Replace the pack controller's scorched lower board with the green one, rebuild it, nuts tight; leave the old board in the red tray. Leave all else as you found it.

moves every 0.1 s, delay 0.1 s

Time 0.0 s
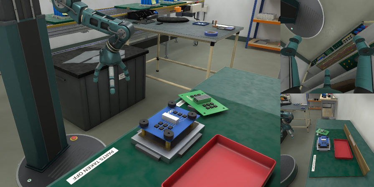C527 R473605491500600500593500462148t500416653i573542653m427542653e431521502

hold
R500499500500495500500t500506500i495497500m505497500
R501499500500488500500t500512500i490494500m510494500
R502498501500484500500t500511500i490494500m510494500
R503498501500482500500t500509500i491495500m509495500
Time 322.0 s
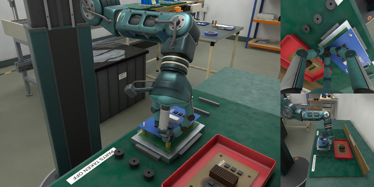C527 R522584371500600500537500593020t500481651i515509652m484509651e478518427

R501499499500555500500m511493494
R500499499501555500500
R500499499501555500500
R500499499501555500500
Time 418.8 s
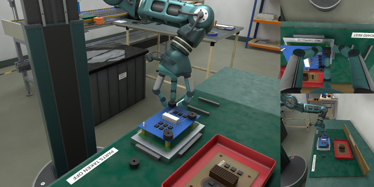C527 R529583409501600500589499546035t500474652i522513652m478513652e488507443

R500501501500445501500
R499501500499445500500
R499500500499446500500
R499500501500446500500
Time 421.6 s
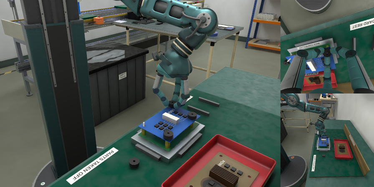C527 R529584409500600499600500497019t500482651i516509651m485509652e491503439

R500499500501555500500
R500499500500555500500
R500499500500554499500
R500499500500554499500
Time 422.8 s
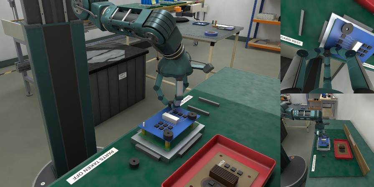C527 R529584409500600500418500442019t500482651i516509651m485509652e467517441

R501499500499554500500t500506498i494496497m507494496
R500499500499552500500t500501500i499499500m501499500
R501499500499545499500t500499500i501500500m499500500
R501498500500525499500t500498500i501501500m499501500
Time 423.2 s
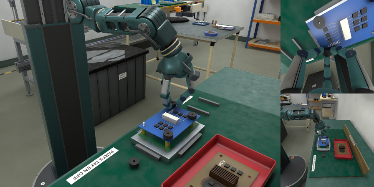C527 R529584409499600500402500518021t500481652i516509652m484510652e459522451

R501498500500501499500t500498499i502501499m499501499
R500499500500476500500t500497500i502501499m499501499
R499500500500459501500t500496500i504502499m496503499
R500500500500450501500t500496501i504502501
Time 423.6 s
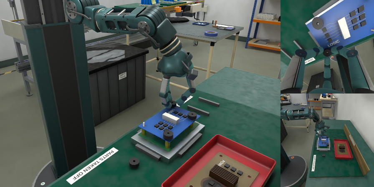C527 R529583409500600500400500507026t500478652i519511651m482511652e458522451

R500501500500446500500t500496501m496502501
R500500500500445500500i502501501
R500500500500445500500
R501500499501445500500
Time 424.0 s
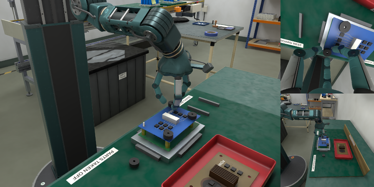C527 R529583409500600499426499433035t500474652i522513652m477513652e465518443

R501500499501446501500
R500499500500446501500
R500499501500446500500
R501499500500446500500
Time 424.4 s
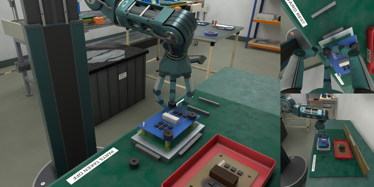C527 R529583409500600499500499400036t500474653i523513652m477513653e478509433

R501500500500445500500
R500500501500445501500
R500499501500446501500
R500499501500446500500
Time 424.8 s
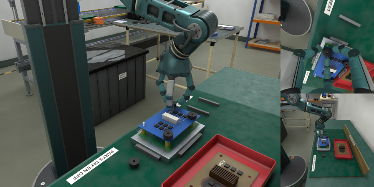C527 R529583409500600500574500432036t500474653i523513652m477513653e490499430

R500500500500445500500
R500500501499445500500
R500500501499446500500
R500500501499446501500
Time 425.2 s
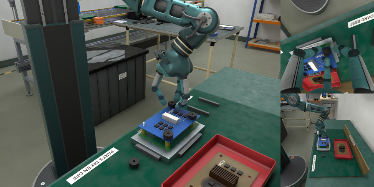C527 R529583409501600500600499509036t500474653i523513652m477513653e491502438

R500500500499446501500
R499500500500446500500
R499501500500445500500
R499500500500446500500
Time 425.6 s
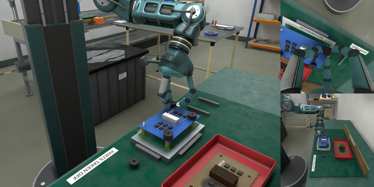C527 R529583409500600500561499579036t500474653i523513652m477513653e481512447

R499500501500446500500
R499500501499446500500
R499500500499446500500
R499501499500447500500
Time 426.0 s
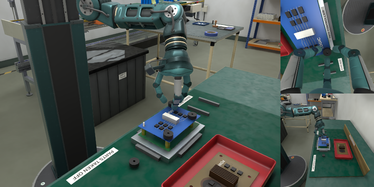C527 R529583410500600500483500599036t500474653i523513652m477513653e468520453

R500501499500450499500t500501500i499499500m501499500
R500500499499466499500t500505500i496497500m505497500
R499501499499486500500
Rt500505500i496497500m505497500
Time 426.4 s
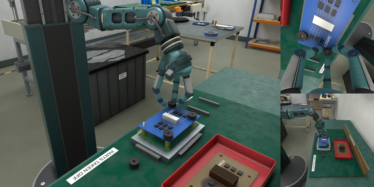C527 R529583409500600499430501571031t500477653i521512653m479512653e459522454

R500501500501500500500t500501500i499499500m501499500
Rt500504499i495497498m505497498
Rt500502500i497499500m502499500
R500500500500501500500t500504499i495497498m505497498
